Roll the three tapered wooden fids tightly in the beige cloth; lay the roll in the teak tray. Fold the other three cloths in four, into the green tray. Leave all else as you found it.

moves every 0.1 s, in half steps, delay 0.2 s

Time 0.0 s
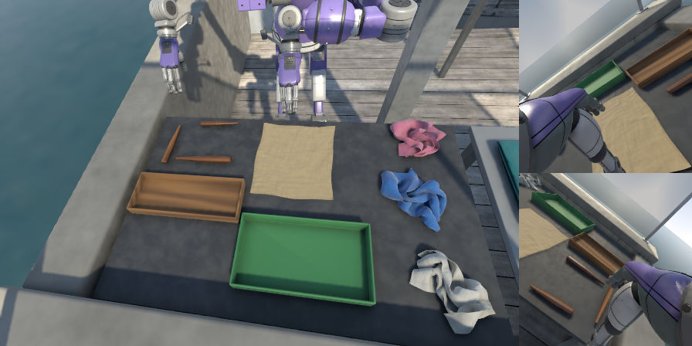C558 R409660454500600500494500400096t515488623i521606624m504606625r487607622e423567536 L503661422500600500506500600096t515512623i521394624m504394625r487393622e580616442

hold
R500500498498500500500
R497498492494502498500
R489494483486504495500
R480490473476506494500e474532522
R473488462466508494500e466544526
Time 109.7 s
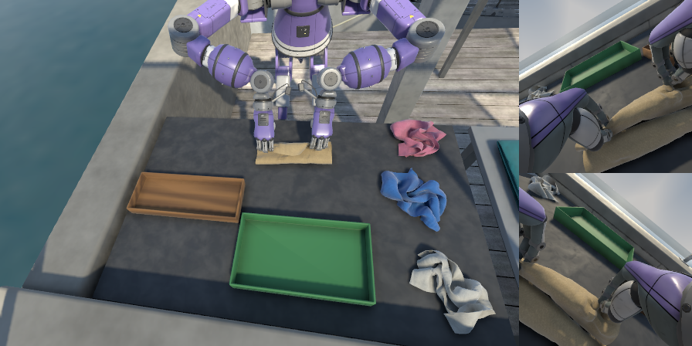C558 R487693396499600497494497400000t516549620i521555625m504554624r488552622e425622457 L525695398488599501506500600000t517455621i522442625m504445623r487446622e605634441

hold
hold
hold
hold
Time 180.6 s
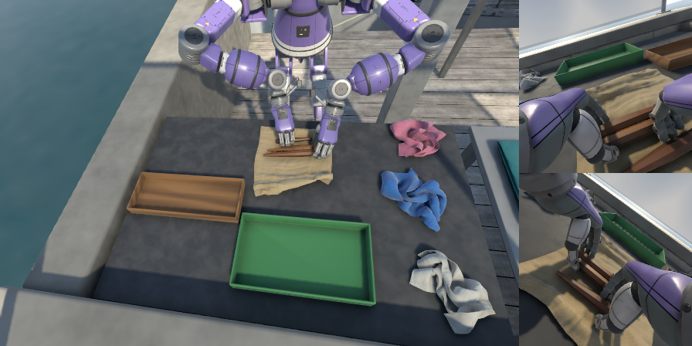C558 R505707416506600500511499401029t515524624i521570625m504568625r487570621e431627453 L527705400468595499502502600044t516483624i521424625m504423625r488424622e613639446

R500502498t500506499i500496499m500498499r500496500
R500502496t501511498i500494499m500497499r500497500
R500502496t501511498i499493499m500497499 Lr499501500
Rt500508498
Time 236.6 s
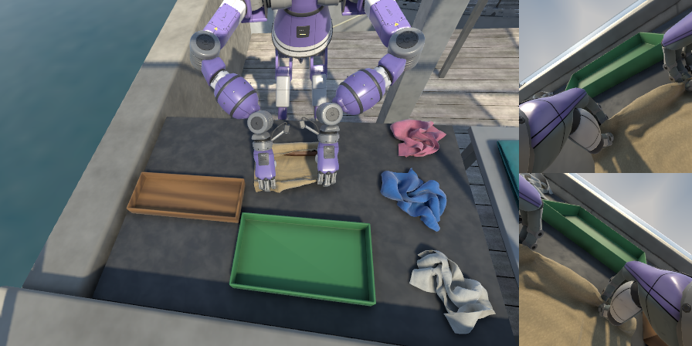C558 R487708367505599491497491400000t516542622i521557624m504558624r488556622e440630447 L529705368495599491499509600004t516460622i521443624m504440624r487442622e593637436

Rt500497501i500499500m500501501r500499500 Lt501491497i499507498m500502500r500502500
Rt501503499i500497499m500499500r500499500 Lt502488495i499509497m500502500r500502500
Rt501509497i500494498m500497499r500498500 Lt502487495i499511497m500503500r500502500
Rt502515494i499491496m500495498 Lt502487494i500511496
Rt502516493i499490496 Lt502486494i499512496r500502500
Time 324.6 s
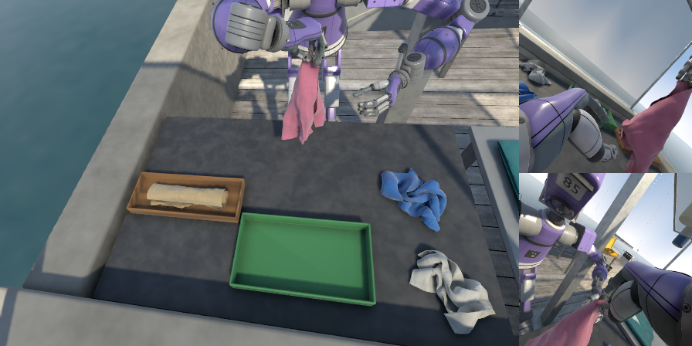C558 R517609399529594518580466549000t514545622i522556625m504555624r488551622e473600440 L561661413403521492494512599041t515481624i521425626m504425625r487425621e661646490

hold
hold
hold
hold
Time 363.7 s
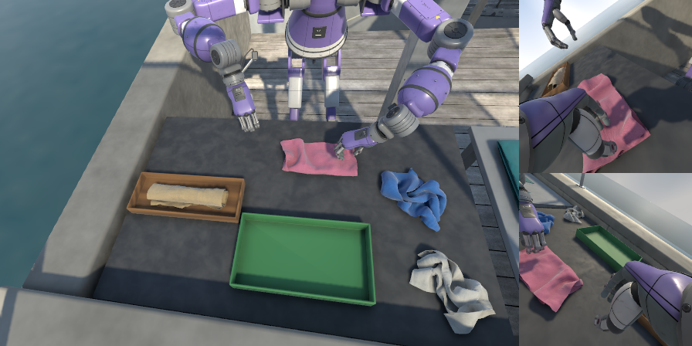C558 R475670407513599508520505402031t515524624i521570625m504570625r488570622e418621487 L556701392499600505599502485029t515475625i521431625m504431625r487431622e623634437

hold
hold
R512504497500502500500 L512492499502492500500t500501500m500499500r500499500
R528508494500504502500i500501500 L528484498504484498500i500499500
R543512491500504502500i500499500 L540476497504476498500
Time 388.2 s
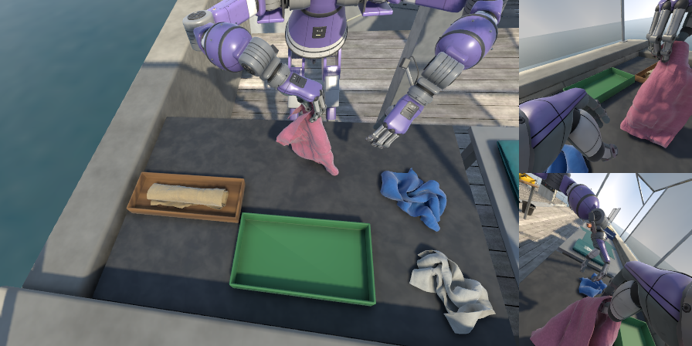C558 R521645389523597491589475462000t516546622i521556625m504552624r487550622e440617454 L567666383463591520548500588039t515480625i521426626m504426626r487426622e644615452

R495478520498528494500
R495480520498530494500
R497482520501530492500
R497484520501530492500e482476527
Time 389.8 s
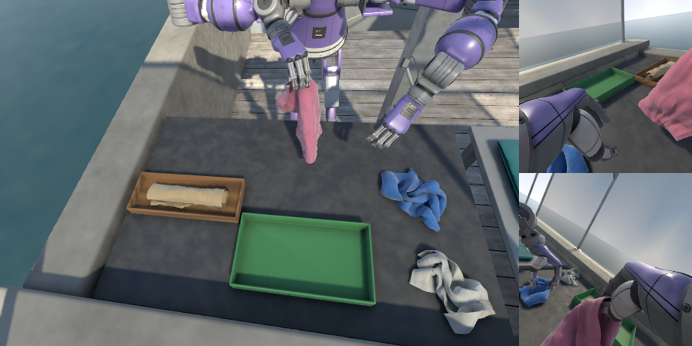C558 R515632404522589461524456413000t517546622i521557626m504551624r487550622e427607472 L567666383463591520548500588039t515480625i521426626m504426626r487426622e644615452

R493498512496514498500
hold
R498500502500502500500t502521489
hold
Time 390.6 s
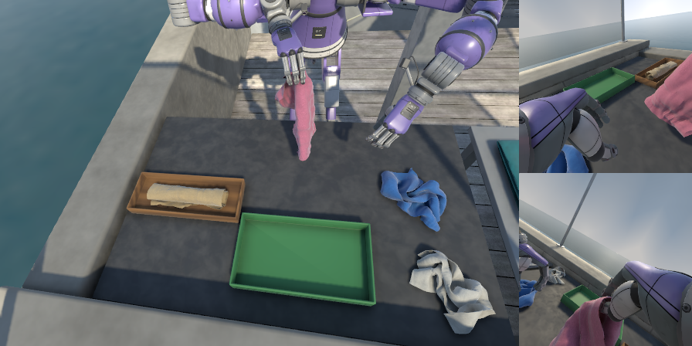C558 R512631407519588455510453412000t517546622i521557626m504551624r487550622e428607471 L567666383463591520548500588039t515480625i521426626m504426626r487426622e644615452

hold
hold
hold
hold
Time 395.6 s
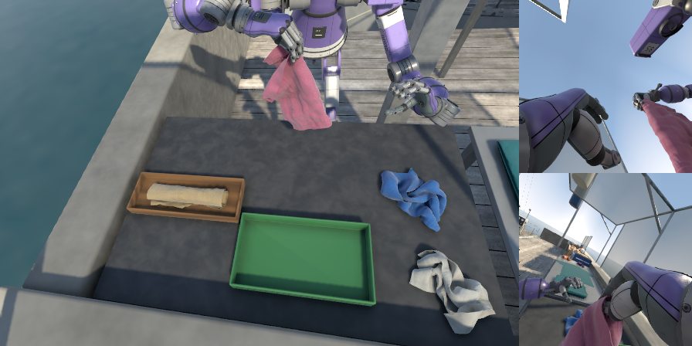C558 R510611409554583485573445459000t515547622i521555625m504553624r487550622e423613477 L578648396405499469504599487059t515490624i521416625m504416625r487416622e618688475

R500490502498482498500 L501500512466504502500e478494472
R500490502498482498500 L501502512464504501500
R500490502500480498500 L501504514464504499500
R500490500500480498500 L499508514466502498500
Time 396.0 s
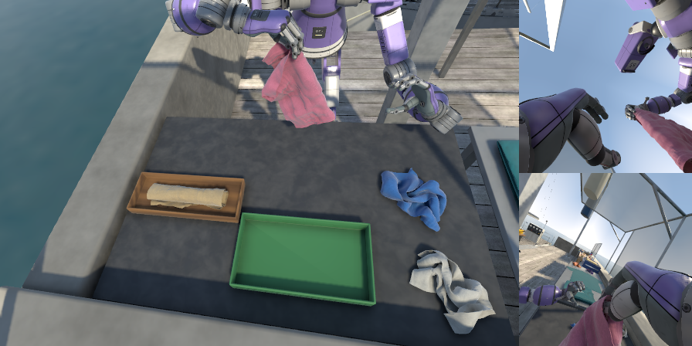C558 R510608410557582491577444469000t515547622i521555625m504553624r487550622e425613474 L578647399404489474500592461059t515490624i521416625m504416625r487415622e613687469

R500488500500480496500 L499508514466502496500
R500490502500480496500e520512473 L499508514464502493500
R500490502500480498500e522516467 L499512516465502491500
R502490502500480498500e527518464 L497514516465502491500
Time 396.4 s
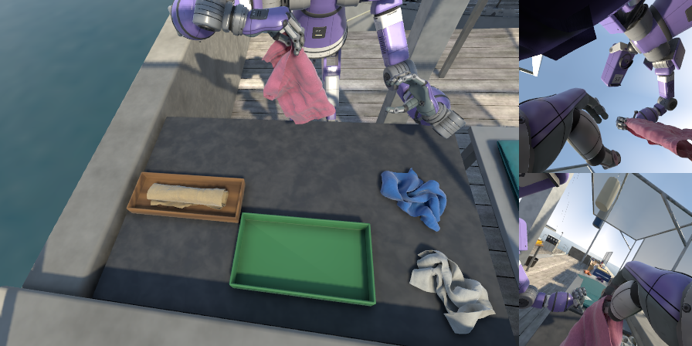C558 R510606410559581500579442480000t515547622i521554625m504553624r487550622e428614469 L578648402404485479501579439060t515490624i521416625m504416625r487415622e611684464

R502490500500480498500e526520468 L497516516467502490500
R500490500500480498500e528516468 L497514516467500490500
R500494500500478498500e530516466 L497518518467500490500e516494497
R500490502500478496500e532512466 L497518518465500487500e530490502
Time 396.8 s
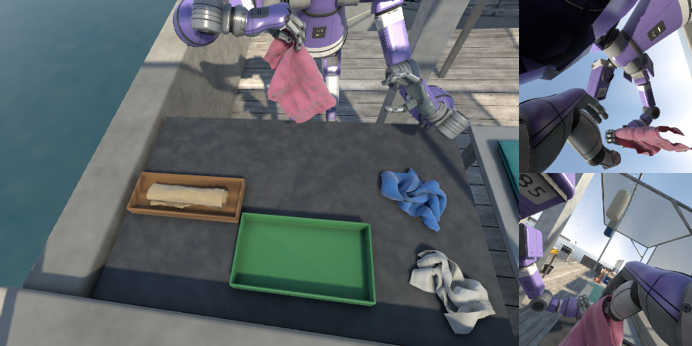C558 R510604411560580509580441492000t514547622i521554625m504553624r487550622e433617462 L578652405402486483505560420060t515490624i521416625m504416625r487415622e611681461

R502490502500478496500e532508470 L497520518467500488500e539488509
R502492502500482498500e528504476 L497516516473500490500e535490511
R500494502500488500500e521502483 L497512512480498493500e524494508
R500498500500494500500 L497508508488498495500e514496505
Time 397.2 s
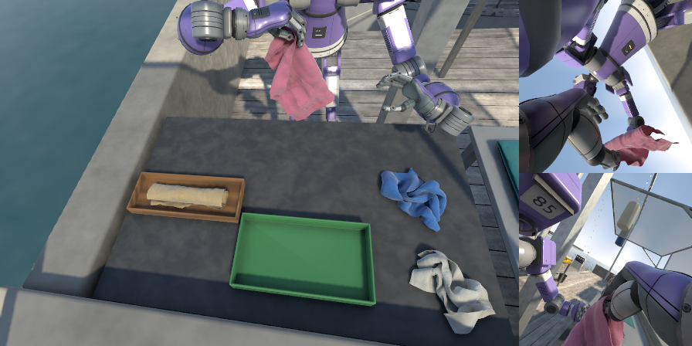C558 R510602411560578518579439505000t514547622i521554625m504553624r487550622e439620455 L577656409402490486509538408060t515490624i521416625m504416625r487415622e617679461

R500500500
hold
hold
hold
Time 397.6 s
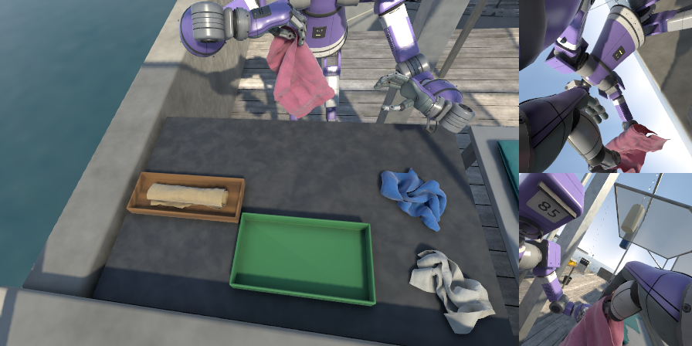C558 R510601412559578520578439508000t514547622i521554625m504553624r487550622e442620452 L576657411401491486511531405060t515490624i521416625m504416625r487415622e620679463

hold
hold
hold
hold
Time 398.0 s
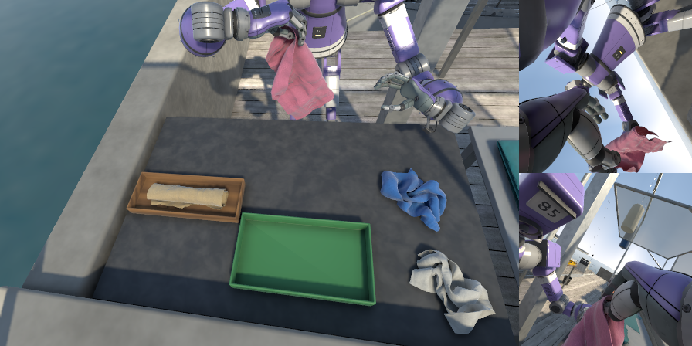C558 R510601412559578520579439508000t514547622i521554625m504553624r487550622e442620453 L576657411401491486511531406060t515490624i521416625m504416625r487415622e620679463

hold
hold
hold
hold
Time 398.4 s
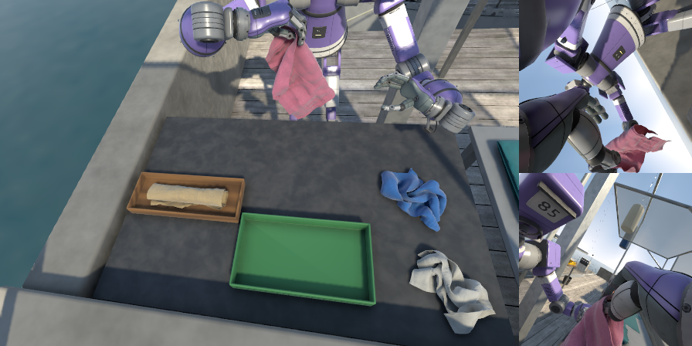C558 R510601412559578520579439508000t514547622i521554625m504553624r487550622e442620453 L576657411401491486511531406060t515490624i521416625m504416625r487415622e620679463

hold
hold
hold
hold
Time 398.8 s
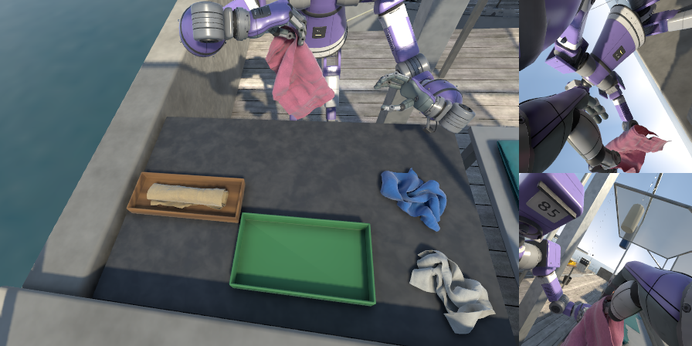C558 R510601412559578520579439508000t514547622i521554625m504553624r487550622e442620453 L576657411401491486511531406060t515490624i521416625m504416625r487415622e620679463

hold
hold
hold
hold
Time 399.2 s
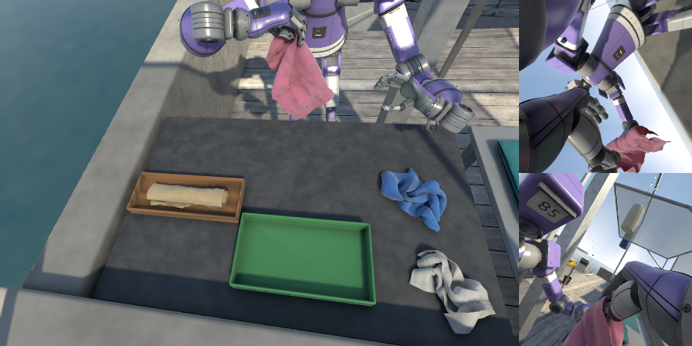C558 R510601412559578520579439508000t514547622i521554625m504553624r487550622e442620453 L576657411401491486511531406060t515490624i521416625m504416625r487415622e620679463

hold
hold
hold
hold
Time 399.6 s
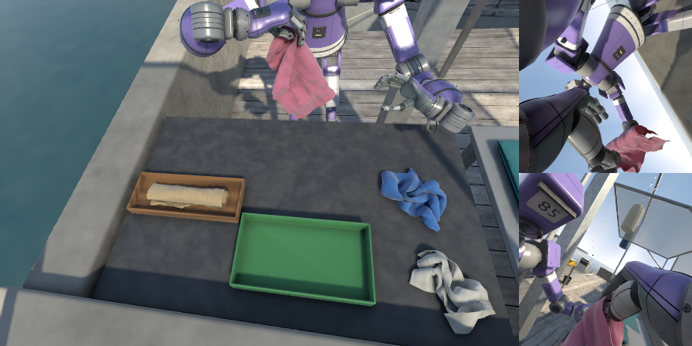C558 R510601412559578520579439508000t514547622i521554625m504553624r487550622e442620453 L576657411401491486511531406060t515490624i521416625m504416625r487415622e620679463

hold
hold
L490498505498500498500
L475496512496498496500
L463494519494498496500
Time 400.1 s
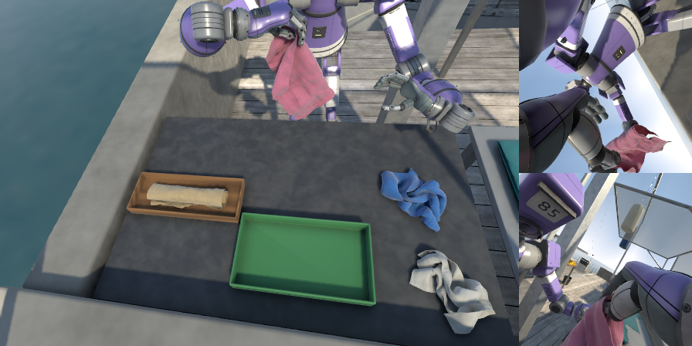C558 R510601412559578520579439508000t514547622i521554625m504553624r487550622e442620453 L576657411401491486511531405060t515490624i521416625m504416625r487415622e620679463

L458492521494498494500
L456490521494498494500
L454492523494496494500
L454492525494496494500
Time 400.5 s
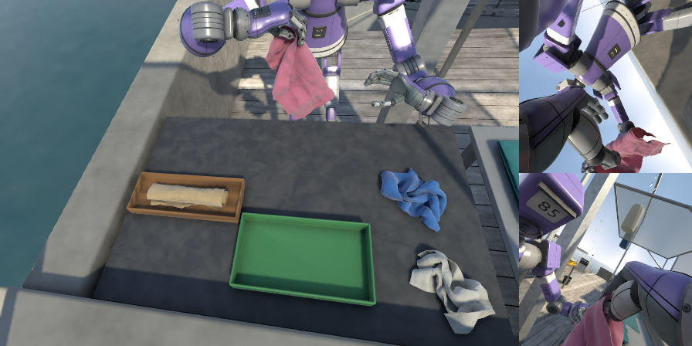C558 R510601412559578520579439508000t514547622i521554625m504553624r487550622e442620453 L568656415401495485514526405060t515490624i521416625m504416625r487415622e619681465

L456492523494498494500
L467494518494498496500
L477496512
L490498505
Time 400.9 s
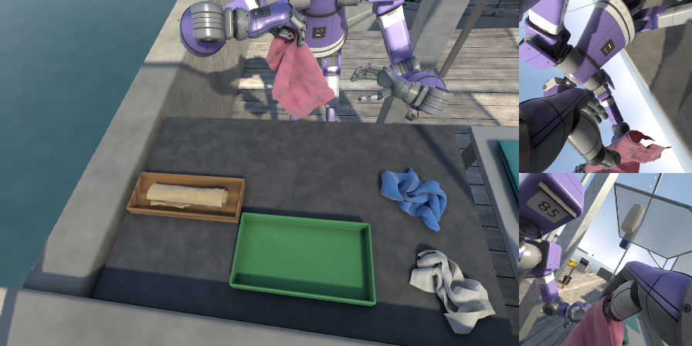C558 R510601412559578520579439508000t514547622i521554625m504553624r487550622e442620453 L559654420402499483517522404060t515490624i521416625m504416625r487415622e617684469

hold
hold
L492500497498500496500
L480500493498502494500e503492486
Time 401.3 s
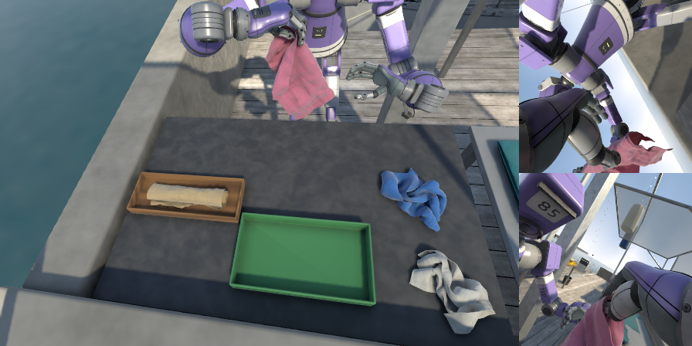C558 R510601412559578520579439508000t514547622i521554625m504553624r487550622e442620453 L557654421402499482518521404060t515490624i521416625m504416625r487415622e616685469

L473500490501502492500e497490480
L467500490501502490500
L465500491501502490500
L465502491501502492500m500501500r500501500
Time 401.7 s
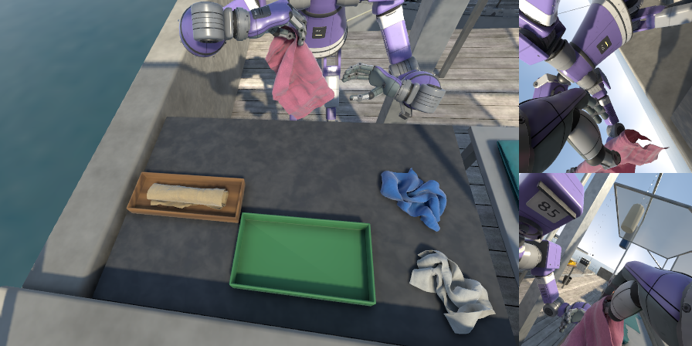C558 R510602412559578520579439508000t514547622i521554625m504553624r487550622e442621453 L552654419402504483518520404060t515490624i521416625m504416625r487415622e616684467

L464504493499500492500
L462506495498500494500t500498500i500502500m500502500r500502500
L464506497498500494500t500494500i500503500m500501500
L464508497t500498500i500502500m500502500r500502500
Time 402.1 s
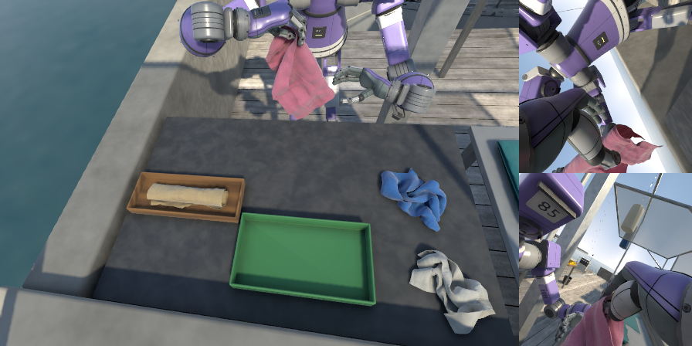C558 R510601412559578520579439508000t514547622i521554625m504553624r487550622e442620453 L545655418402510484518518403059t515490624i521416625m504416625r487416622e612683463

L472506498500500496500t500495500i500503500
L484504499t500501500i500501500
L492502499
Li500499500
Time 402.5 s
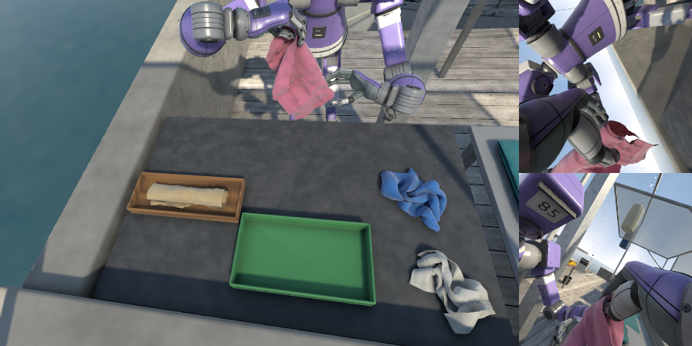C558 R510601412559578520579439508000t514547622i521554625m504553624r487550622e442620453 L538656417402513484518517403052t515486624i521419625m504418625r487418622e609683461

L500500500
hold
Lt500497500i500503500m500503500r500503500
Lt500495500i500505500m500505500r500505500
Li500505500r500505500
Lt500496500i500505500m500505500r500505500
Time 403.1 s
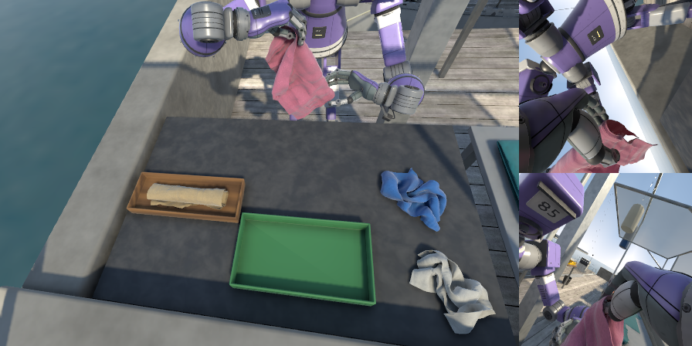C558 R510601412559578520579439508000t514547622i521554625m504553624r487550622e442620453 L537656417402513484518517403052t515486624i521420625m504420625r487419622e608683461

Lt500496500i500505500m500505500r500505500
Lt500496500i500505500m500505500r500505500
Lt500496500i500505500m500505500r500506500
Lt500496500i500505500m500505500r500506500
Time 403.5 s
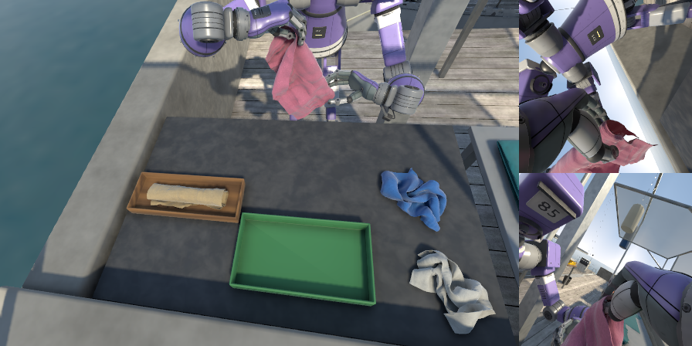C558 R510601412559578520579439508000t514547622i521554625m504553624r487550622e442620453 L537656417402513484518517403040t515481624i521427625m504426625r487426622e608683461

Lt500496500i500505500m500505500r500506500
Lt500496500i500505500m500505500r500506500
Lt500496500i500505500m500505500r500506500
Lt500495500i500505500m500505500r500506500
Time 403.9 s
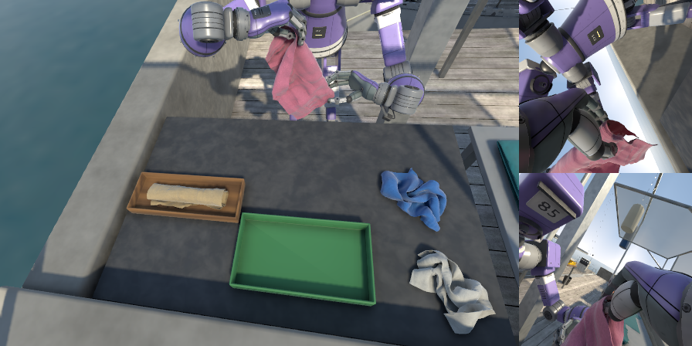C558 R510601412559578520579439508000t514547622i521554625m504553624r487550622e442620453 L537656417402513484518517403029t515477624i521433625m504432625r487433622e608683461

Lt500495500i500505500m500505500r500506500
Lt500495500i500505500m500505500r500506500
Lt500495500i500505500m500505500r500506500
Lt500495500i500505500m500505500r500506500
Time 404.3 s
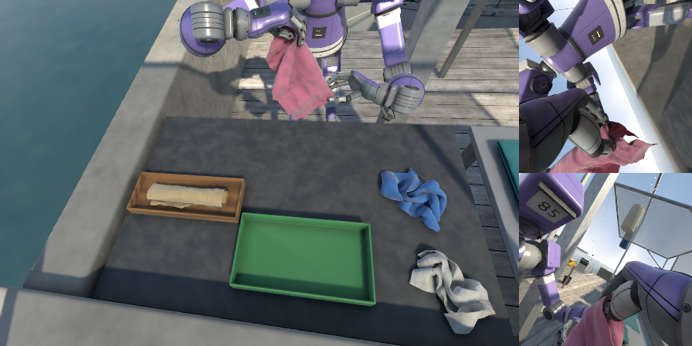C558 R510601412559578520579439508000t514547622i521554625m504553624r487550622e442620453 L537656417402513484518517403018t515471624i521439625m504438625r487440622e608683461

Lt500495500i500505500m500505500r500506500
Lt500495500i500506500m500505500r500506500
Lt500495500i500506500m500505500r500506499
Lt500495500i500506499m500505500
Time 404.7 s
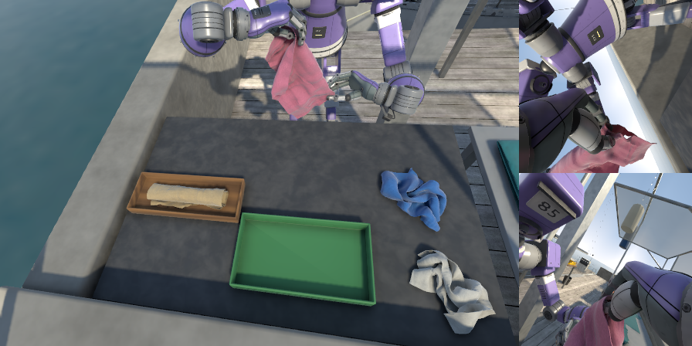C558 R510601412559578520579439508000t514547622i521554625m504553624r487550622e442620453 L537656417402513484518517403006t515465625i521445626m504444625r487448622e608683461

Lt500494500i500506499m500505500
Lt500493499i500506498m500506499
Lt500492498m500502499r500501500
Lt501481493i498511496m500505497
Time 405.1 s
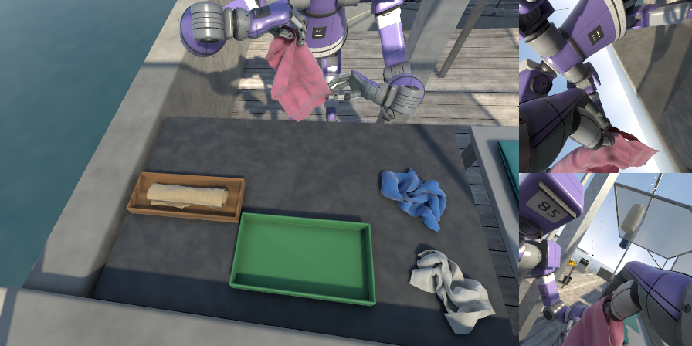C558 R510601412559578520579439508000t514547622i521554625m504553624r487550622e442620453 L537656417402513484518517403000t515463626i522448626m504449626r487452621e608683461

Lt503471488i498516493m501508495
Lt504468486i497518492m501509495
Li499518492
Lm500508496
